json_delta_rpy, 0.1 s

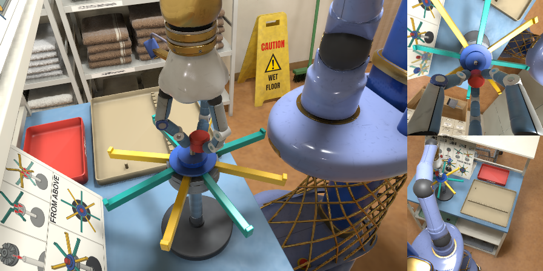R 476 194 270, -1 0 -100, -99 10 1, 25, tips 0 -18 146, 18 11 146, -20 12 146. Base. Camera 574 536 585, -23 -72 -66, -95 32 -2

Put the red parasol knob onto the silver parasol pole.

{"arm": {"position": {"x": 0.4, "y": -1.7, "z": -0.9}, "rotation": {"roll": -0.2, "pitch": -0.2, "yaw": 0.0}, "grip": 0.07}}
